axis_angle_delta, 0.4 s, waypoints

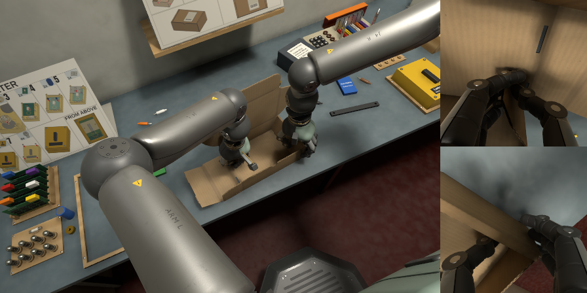R 498 -72 44, -6 -8 -100, -68 -73 9, 35, tips 0 -25 144, 23 18 146, 0 28 147, -23 25 147. L 553 128 22, 14 2 -99, -19 98 0, 0, tips 0 4 143, 23 6 141, 0 -11 148, -23 -1 144. Base. Camera 179 243 763, 51 -11 -85, -38 -92 -11

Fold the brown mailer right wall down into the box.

right position: -0.3 -0.5 -0.5; rotation: 0.73 -0.65 -0.22 4.8; gripper: 0.1; thumb: 0.0 2.6 -1.0; index: 0.0 -1.5 -0.5; middle: 0.0 -2.0 -0.6; ring: 0.0 -1.9 -0.6
left position: -0.1 0.1 -0.8; rotation: 0.49 0.86 -0.15 0.7; gripper: 0.0; thumb: 0.0 -2.0 -1.2; index: 0.0 0.0 0.0; middle: 0.0 2.2 -0.9; ring: 0.0 0.8 -0.4
base: 0.0 0.0 0.0
